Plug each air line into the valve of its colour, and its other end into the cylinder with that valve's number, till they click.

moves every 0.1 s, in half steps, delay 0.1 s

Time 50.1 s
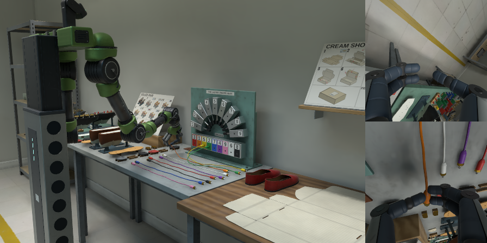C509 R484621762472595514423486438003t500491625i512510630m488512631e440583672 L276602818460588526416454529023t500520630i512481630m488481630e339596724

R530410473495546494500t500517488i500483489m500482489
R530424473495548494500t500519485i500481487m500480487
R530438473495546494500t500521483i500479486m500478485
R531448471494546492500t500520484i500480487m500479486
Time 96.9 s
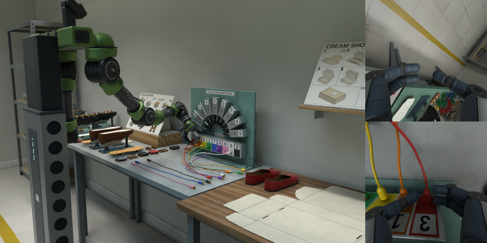C509 R519618755516599505428508569024t500478630i512520631m488520631e451564691 L276602818460588526416454529023t500520630i512481630m488481630e339596724

R481456487501492502500i500499500m500499500
R467452475502484503500
R450460465504472505500t500501500
R437470457505462506500
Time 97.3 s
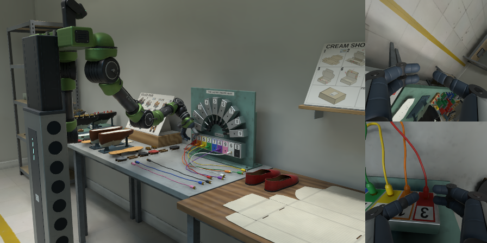C509 R515611753514599507423506564023t500479630i512519631m488519630e448570687 L276602818461588526416454529023t500520630i512481630m488481630e339596724

R428484455506456508500
R426496455506452508500
R425504458506452508500
R426510459506450508500
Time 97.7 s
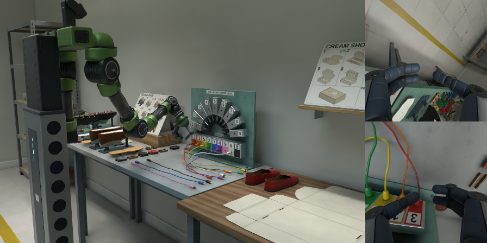C509 R503610746507599513410501543022t500480630i512519631m488519630e441580676 L276602818461588526416454529023t500520630i512481630m488481630e339596724

R426512459506450508500
R425514461506450508500
R425516461506452508500
R424516459506452508500
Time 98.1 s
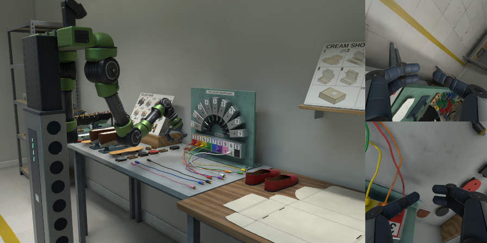C509 R492611741500599517402497520022t500480630i512519631m488519630e435586667 L276602818461588526416454529023t500520630i512481630m488481630e339596724

R424518459506452508500
R422520460506450508500
R423520462507450510500
R423522462507450510500
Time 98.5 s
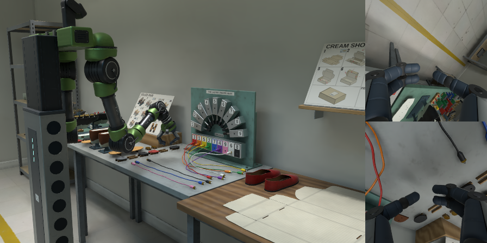C509 R478615735490598518401492489022t500480630i512519631m488519630e427593653 L276602818461588526416454529023t500520630i512481630m488481630e339596724

R425522461507452510500
R426524462506452508500
R429524463506452508500
R430524464506452508500
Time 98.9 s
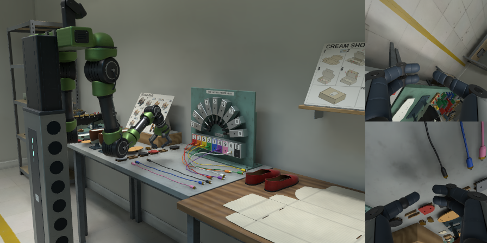C509 R468618730482597518407488466022t500480630i512519631m488519630e422595646 L276602818461588526416454529023t500520630i512481630m488481630e339596724

R437524467506454508500
R445524468506458508500
R464528477505464506500
R480532482505472506500
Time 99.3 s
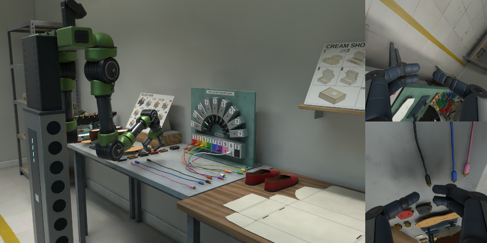C509 R457623724473595515420486442022t500480630i512519631m488519630e416596636 L276602818461588526416454529023t500520630i512481630m488481630e339596724

R495528489502482503500
R500520493
hold
R499504496
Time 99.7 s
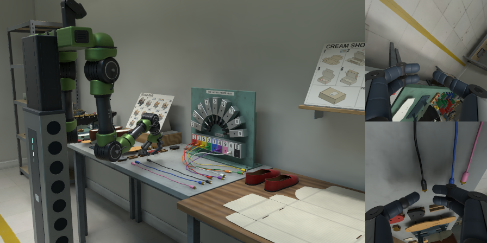C509 R456627723470595513425485436022t500480630i512519631m488519630e416596634 L277602818460588526416454529023t500520630i512481630m488481630e339596724

hold
hold
hold
R497516502
R492530506501500502500
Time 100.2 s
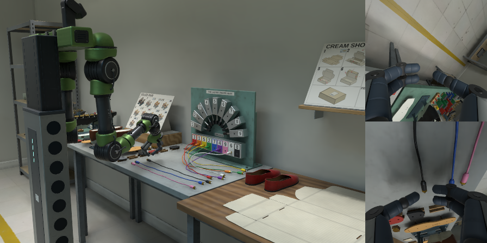C509 R456627723470595513425485436022t500480630i512519631m488519630e416596634 L276602818460588526416454529023t500520630i512481630m488481630e339596724

R490542507
R491542504
R494538502
R497528500
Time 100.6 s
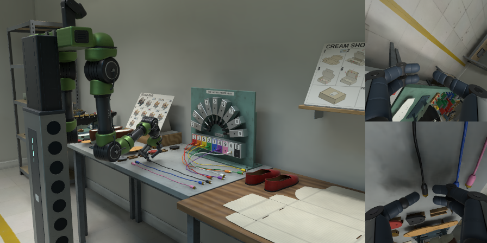C509 R455633724470594513425485436022t500480630i512519631m488519630e415596633 L276602818461588526416454529023t500520630i512481630m488481630e339596724

R499520498
hold
R500508497
hold
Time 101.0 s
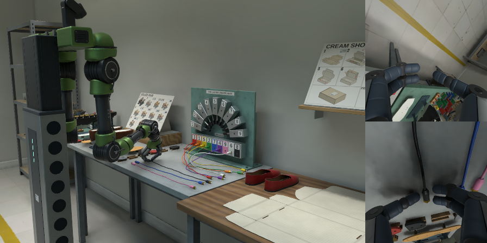C509 R455636725470594514425485436021t500481629i512519631m488519630e415596633 L276602818461588526416454529023t500520630i512481630m488481630e339596724

Rt500498501
Rt500497502
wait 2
Rt500503502i500495500m500495500
R499506496
Rt500503501i500495500m500495500
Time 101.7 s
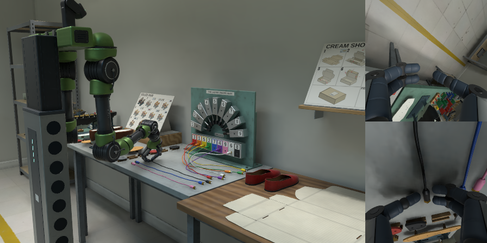C509 R455636725470594514425486436017t500483628i512517631m488517631e415596633 L276602818461588526416454529023t500520630i512481630m488481630e339596724

Rt500504501i500495500m500495500
R496504495i500495500m500495500
R496500495t500503501i500495500m500495500
R496492495t500499501i500499500m500499500
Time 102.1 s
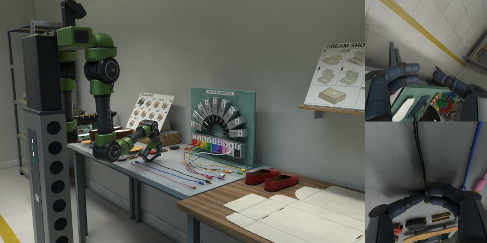C509 R455636725470594514425486436008t500487629i512512631m488512631e415596633 L276602818461588526416454529023t500520630i512481630m488481630e339596724

R499482496t500510494i500493496m500492495
R499466496500502500500t500520484i500485490m500484489
R505446496500504500500t500521482i500483488m500483488
R513426493500506500500t500516488i500484490m500483489
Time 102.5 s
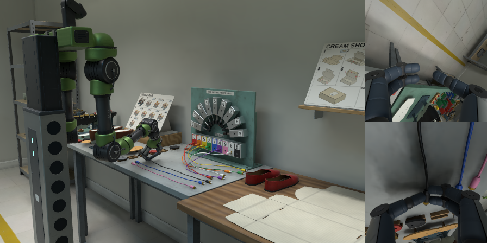C509 R455633724470594514425485436004t500491626i512511631m488512631e415596633 L277602818460588526416454529023t500520630i512481630m488481630e339596724

R526406489500508503500
R543392481500512503500
R559384472498518504500
R574384466498524504500
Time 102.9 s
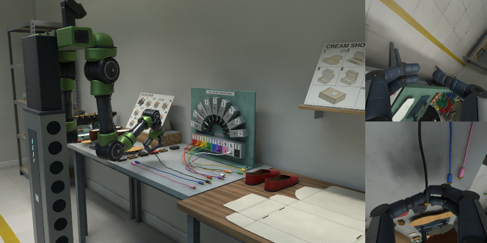C509 R461616722470594515421484441004t500491626i512511631m488512631e419596638 L276602818460588526416454529023t500520630i512481630m488481630e339596724

R588388461496530505500t500517488i500483489
R600398458496534505500t500519486i500481488m500480487
R608410455496538505500t500521483i500480486m500478485
R617424450497544507500t500522482i500479485m500477484
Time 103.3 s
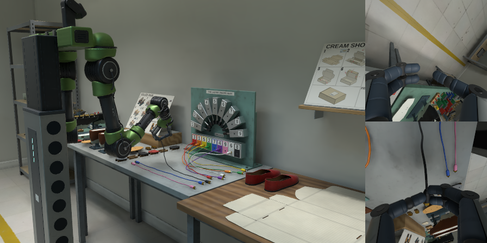C509 R473601717470594519413482454003t500491626i512511631m488512631e425594644 L276602818461588526416454529023t500520630i512481630m488481630e339596724

R622436447496546508500t500521483m500478485
R625450444496548508500t500518487i500482488m500481488
R626462446495550506500t500515490i500485490m500483490
R626476446495550506500
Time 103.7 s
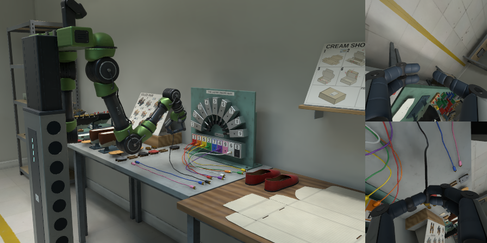C509 R493591709471593525405477477003t500491626i512511631m488512631e438591650 L277602818461588526416454529023t500520630i512481630m488481630e339596724

R626488446495550506500
R626502446496550508500t500516489
R626510446496550505500
R626520446496550505500t500518487i500482488m500481488
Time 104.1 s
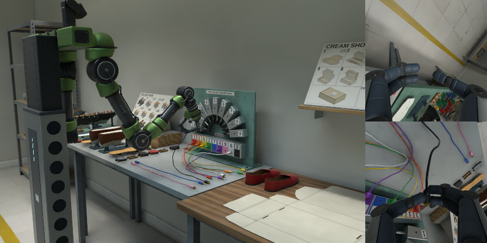C509 R513590701475592530404472504004t500491626i512511631m488512631e449587652 L277602818461588526416454529023t500520630i512481630m488481630e339596724

R626528446496550505500t500520484i500481486m500479486
R628534445495550506500t500522481i500479484m500477484
R628540445495550506500
R628546445496548505500
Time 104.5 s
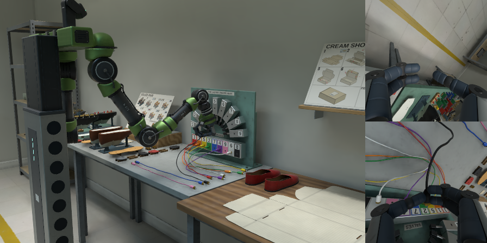C509 R534594693480592534410469531003t500491626i512511631m488512631e459582651 L277602818461588526416454529023t500520630i512481630m488481630e339596724

R625554447496546505500
R620566451496544505500
R614574460496542505500
R605578474498536504500
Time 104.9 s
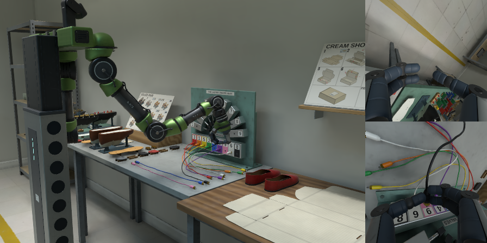C509 R554603685485592537422466553003t500491626i512511631m488512631e470575649 L277601817460588526416454529023t500520630i512481630m488481630e339596724

R593574489498530501500
R567564508
R542552521499510498500
R519536523
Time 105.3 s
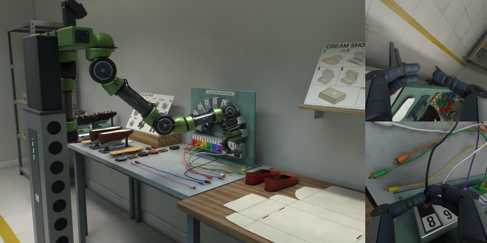C509 R568615684489592538432465564003t500491626i512511631m488512631e479567650 L277601817460588526416454529023t500520630i512481630m488481630e339596724

R506522518
R500510510t500520483i500480485m500478485
Rt500518487i500482488m500480488
Rt500515490i500484490m500483490
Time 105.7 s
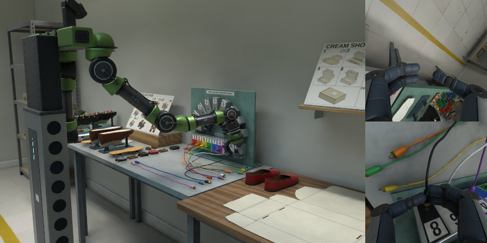C509 R570619687490592538432466565003t500491626i512511631m488512631e481564652 L277601817460588526416454529023t500520630i512481630m488481630e339596724

hold
Rt500516489m500483489
hold
R499498498
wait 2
R502498503495500504500
R506498505493500507500
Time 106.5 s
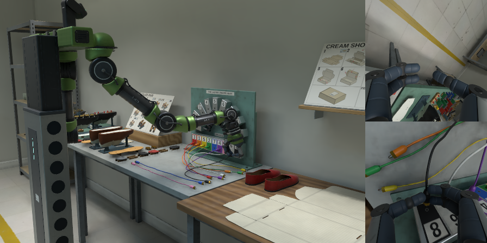C509 R570619687490592538432466565003t500491626i512511631m488512631e481564652 L277601817460588526416454529023t500520630i512481630m488481630e339596724

R509496509
R510496510
R509498509
R510498510
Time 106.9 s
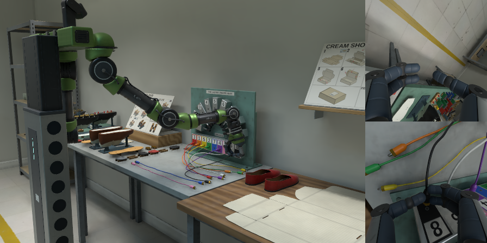C509 R572619688487593535433466566003t500491626i512511631m488512631e485560654 L277601818460588526416454529023t500520630i512481630m488481630e339596724

R511498509
R513496511
R513496511
R515496514t500518486i500482487m500481487
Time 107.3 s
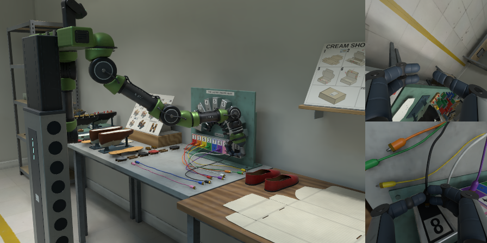C509 R573619689486593535434465566003t500491626i512511631m488512631e487556655 L277601817460588526416454529023t500520630i512481630m488481630e339596724

R518494514t500520484i500480486m500479486
R519494516t500522481i500478484m500477484
R518494514
R517494513500500497500
